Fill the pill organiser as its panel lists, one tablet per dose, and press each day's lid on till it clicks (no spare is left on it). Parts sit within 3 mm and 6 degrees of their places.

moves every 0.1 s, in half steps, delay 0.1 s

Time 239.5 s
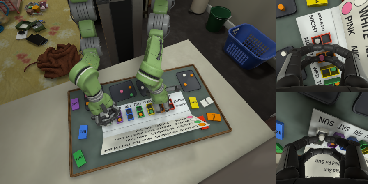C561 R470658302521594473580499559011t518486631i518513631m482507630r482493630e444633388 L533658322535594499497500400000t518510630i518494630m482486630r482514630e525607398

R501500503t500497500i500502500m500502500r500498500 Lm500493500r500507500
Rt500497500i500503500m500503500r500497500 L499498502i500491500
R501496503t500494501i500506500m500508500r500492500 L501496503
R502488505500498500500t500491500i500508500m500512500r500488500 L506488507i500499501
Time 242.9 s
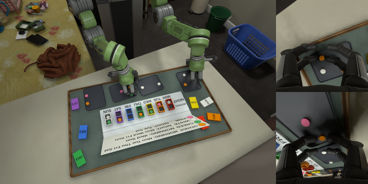C561 R497664346527596497512500599017t518484631i518517631m482517630r482483630e444635410 L582664366528596497487500401016t518516630i518484630m482484630r482516630e536622438

Rt500502500i500495500m500495500r500505500 L499502502i500505500m500505500r500495500
Rt500503500i500495500m500495500r500505500 Lt500497500
Rt500498500i500501500m500495500r500505500 Lt500497500i500505500m500499500r500501500
Ri500501500m500495500r500505500 Lt500496500i500505500m500499500r500501500
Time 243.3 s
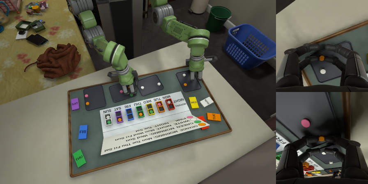C561 R497664346527596497511500599011t518486631i518513631m482512630r482489631e444635410 L582664366528596496487500401009t518513630i518489630m482486631r482514631e536622438

Rm500495500r500505500 Lt500496500i500505500
Rm500495500r500505500 Lt500496500i500505500
Rt500502500i500499500m500499499r500501499 Lt500496500
R499500502t500505499i500495498m500496497r500504497 L499498502t500496500
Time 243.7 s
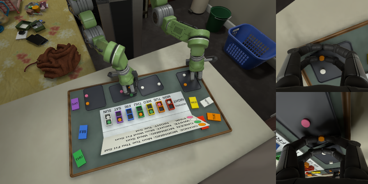C561 R497664346527596497512500599013t518484630i518514630m482507631r482493631e444635410 L582664366527596497487500401000t518509631i518494631m482486630r482514630e536622438

R499492502i500494498m500496497r500504497 L497490501t500496500
R500482500 L495478496t500500499i500503498m500502499r500498499
R500468489501502498500i500495499m500497499r500503499e508492484 L483462478499504497500t500500498i500504497m500504498r500496498
R499460476501504498500t500502499i500496498m500498499r500502499e514490469 L469456458499506497500t500499498i500505497
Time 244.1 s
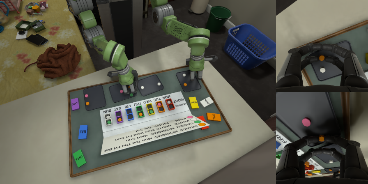C561 R497662346527596497512500599010t518486630i518513630m482506630r482494630e445634408 L581661365528596497486500401000t518507631i518494631m482486630r482514630e536620436

R500462449499508497500i500496498 L453464433499508497500m500504499r500496499
R503472426499510497500 L440476415499510497500
R504482412500514496500 L434486408499510497500
R503490409500514496500 L433492406499510497500
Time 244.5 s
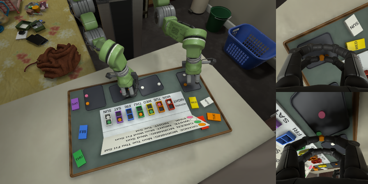C561 R497655333529596495518500598010t518486630i518513631m482507630r482494630e449630396 L570654350530595494480500402000t518508630i518495630m482487630r482513630e537617424

R502494411498514495500 L433496408499510497500
R502498417498514495500m500497499r500503499 L434498410497510497500
R504502429497512497500i500495497m500497498r500504498 L441500419497510497500
R503506441497510497500t500503498m500496498 L448504429497510497500
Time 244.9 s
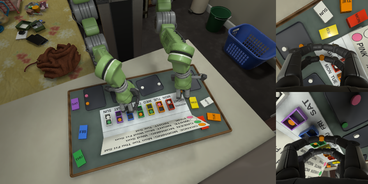C561 R498654314531595492528499596010t518486630i518513631m482507630r482494630e452627383 L556654330532594492473501404000t518508630i518495630m482487631r482513631e534614408

R502512456497508497500t500504498i500494497m500495497r500505497 L458510443496508499500
R501514468 L469514458t500499499
R500514483498502499500m500495498 L483514476497504501500
R500510496498502499500t500503499i500495498m500497499r500503499 L493514491
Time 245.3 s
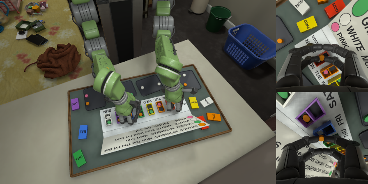C561 R498657304532594490532499595010t518486630i518513630m482506630r482494630e453626378 L547656318533594490469501405000t518508630i518495630m482487631r482513631e531613400

R501506503i500496498 L498508499
hold
hold
R499498502 Li500502498
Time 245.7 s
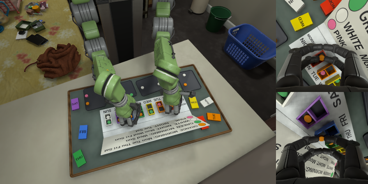C561 R498658304533594489533499594010t518486631i518513631m482506630r482494630e453627379 L547658317532594489468500405000t518508630i518496630m482487631r482513631e531613400

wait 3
Li500503499
R500498504 L501498503
hold
L501500503
hold
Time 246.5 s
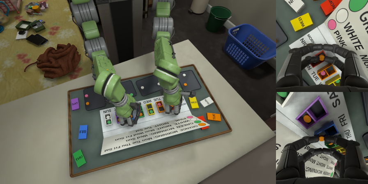C561 R498658304533594489533499594010t518486631i518513631m482506630r482494630e453627379 L547658317532594489468500405000t518508630i518495630m482487631r482513631e531614400

hold
Rt500502499i500497499m500498499r500502499 Lt500499499i500502498
R499500504t500501500i500499500m500499500r500501500 L499500504t500503500i500497500m500501499r500499499
Rt500499500i500501500m500501500r500499500 Lt500509501i500489501m500496500r500504500
Rt500498500i500501500m500501500r500499500 Lt500513502i500484501m500493500r500507500
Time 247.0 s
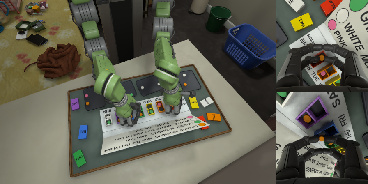C561 R498658304533594489533499594011t518486631i518513631m482507631r482494631e453627379 L547658317532594489468500405000t518510630i518494630m482486631r482514631e531614400

Rt500498500i500502500m500502500r500498500 Lt500510500m500493500r500507500
R499496502t500497500i500503500m500503500r500497500 L499496502
R502488507t500495500i500507500m500507500r500493500 L502488505m500498500r500502500
R505480515500496500500t500494500i500508500m500512500r500488500 L506480511500498500500
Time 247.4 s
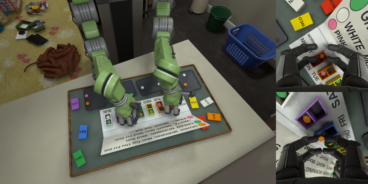C561 R498658304533594489533499594016t518483631i518515631m482509631r482491631e453627379 L547658317532594489468500405025t518521630i518480631m482479631r482520631e531613400

R514478537499488502500t500497500i500504500 L518478531500492500500t500499500
R521482564500482504500 L534482552501488503500
R529488586500478504500 L547488572502484505500
R535494599500472504500 L558494582502482505500
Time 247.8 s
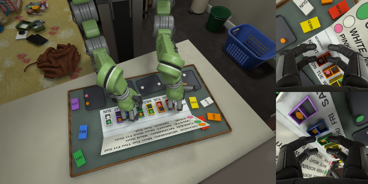C561 R502654314532594492524500597026t518479631i518521631m482520631r482480631e454628385 L552654325532594491474500404025t518520630i518479631m482479631r482521631e534614407

R537500604502470505500 L561500588502480505500
R537506604502472505500 L559506587503480503500
R533516594502474505500 L552516576501482503500
R526522578501476503500 L543524561501486503500
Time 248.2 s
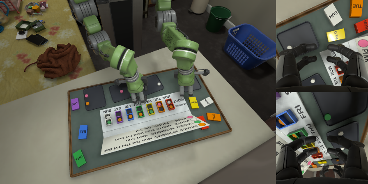C561 R510655337529596499503500600025t518479631i518521631m482520631r482480631e454630397 L565655343529596496488500401025t518520630i518479631m482479631r482521631e537617421

R518530554501484503500 L528532543502490501500
R511536532502490501500 L516536525502494501500
R505532515 L506530511
R500520506 L500520504
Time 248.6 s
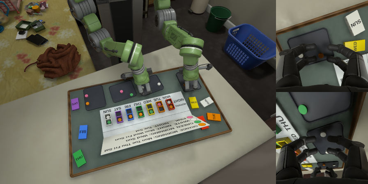C561 R514662347528596502492500600025t518479631i518521631m482520631r482480631e453633401 L571662351528596498494500400025t518520630i518479631m482479631r482521631e537620426

R499508502500500500500
hold
hold
hold
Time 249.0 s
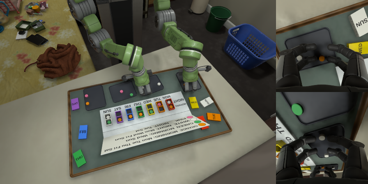C561 R514664347527596503492500600025t518479631i518521631m482520631r482480631e453634402 L571664352528596499494500400025t518520630i518479631m482479631r482521631e537621426

hold
hold
hold
R497500501 L497500501
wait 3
R496498500t500506500i500495500m500495500r500505500 L497500501t500495500i500506499m500505500r500495500
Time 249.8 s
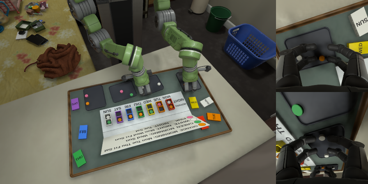C561 R513664347527596503492500600025t518479631i518521631m482520631r482480631e453634402 L571664351528596499494500400025t518520630i518479631m482479631r482521631e537621426

L497502501
R496500500i500495500m500495500r500505500 Lm500505500r500495500
R497504501t500503500i500495500m500495500r500505500 L497500501t500497500i500505500m500505500r500495500
Rt500503500i500495500m500495500r500505500 Li500505500m500505500r500495500
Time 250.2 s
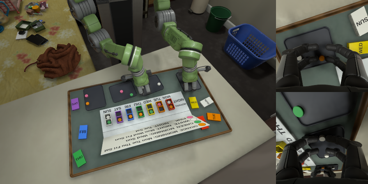C561 R513664347528596503492500600014t518485631i518515631m482515631r482485631e452634402 L570664351528596499494500400014t518515630i518485630m482484630r482515630e537621426

Ri500495500m500495500r500505500 Lt500498500m500505500r500495500
Rt500498500i500499500m500495500r500505500 L499500502t500497500i500505500m500500501r500501500
Rm500495500r500505500 Lt500496500i500505500m500499500r500501500
Ri500501500m500495500r500505500 Lt500496500i500505500
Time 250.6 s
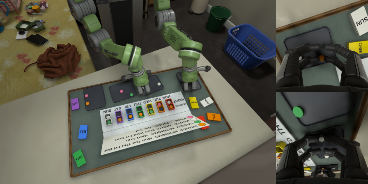C561 R513664347527596503492500600012t518485631i518513631m482509631r482491631e452634402 L570664351528596499494500400005t518512630i518491630m482486631r482515631e537621426

Rm500495500r500505500 Lt500496500i500505500
Rt500503499i500497499m500498498r500502498 Lt500496500i500504500
R499500502t500504498i500494497m500496496r500504496 L499498502t500496500
R499492502 L497488501t500496500
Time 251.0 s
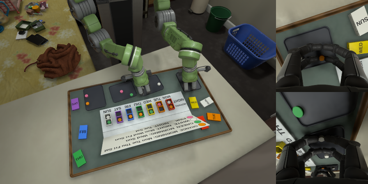C561 R513664347527596503492500600011t518486630i518513630m482507630r482494630e452634402 L570664351528596499494500400000t518508631i518494631m482485631r482515631e537621426

R497478497t500504499i500494498m500496498r500504498 L494476498500498500500t500500499m500502499r500498499
R491464484500506500500t500503500i500496499m500498500r500502500 L479460481501494498500t500500498i500504497m500504498r500496498
R482456468501512498500 L459454461499490497500
R472462440500520496500m500498499r500502499 L437462440500484496500t500498499i500505498m500504499r500496499
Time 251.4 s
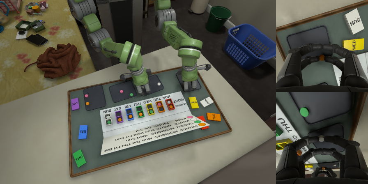C561 R511657343528596502496500600010t518486631i518513631m482507630r482494630e453631399 L566657347529596500498500400000t518508630i518495630m482486630r482514630e537617421

R463474417500528496500t500502499 L422478425500480496500
R458486409500530496500 L416488417500478496500
R457494411498530495500 L416494418500478496500
R462500421498528495500 L421498427499478497500
